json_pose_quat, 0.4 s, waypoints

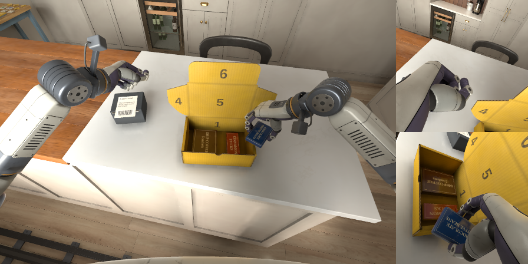R 497 -199 116, 0 0 -100, 61 80 0, 51, tips 15 12 124, 24 79 125, 7 79 125, -10 43 56, -22 42 51. L 587 147 240, 24 -73 -64, -95 -31 0, 0, tips 34 -64 103, 21 -42 63, 5 -40 64, -10 -38 59, -22 -37 54. Base. Head 0 52. Camera 126 0 593, 62 0 -79, 0 -100 0
{"right": {"position": [0.497, -0.199, 0.116], "rotation": [0.001, 0.319, 0.948, 0.000], "gripper": 0.051, "thumb": [0.015, 0.012, 0.124], "index": [0.024, 0.079, 0.125], "middle": [0.007, 0.079, 0.125], "ring": [-0.010, 0.043, 0.056], "little": [-0.022, 0.042, 0.051]}, "left": {"position": [0.587, 0.147, 0.240], "rotation": [0.250, 0.732, -0.532, 0.345], "gripper": 0.000, "thumb": [0.034, -0.064, 0.103], "index": [0.021, -0.042, 0.063], "middle": [0.005, -0.040, 0.064], "ring": [-0.010, -0.038, 0.059], "little": [-0.022, -0.037, 0.054]}, "base": [0.000, 0.000, 0.000], "head": [-0.001, 0.908]}

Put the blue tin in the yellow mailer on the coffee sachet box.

{"right": {"position": [0.515, -0.053, 0.117], "rotation": [0.000, 0.078, 0.997, 0.002], "gripper": 0.036, "thumb": [0.016, 0.029, 0.122], "index": [0.023, 0.070, 0.124], "middle": [0.006, 0.071, 0.123]}, "left": {"position": [0.587, 0.148, 0.240], "rotation": [0.251, 0.732, -0.532, 0.345], "thumb": [0.034, -0.066, 0.103], "index": [0.021, -0.041, 0.063], "ring": [-0.011, -0.038, 0.059]}}
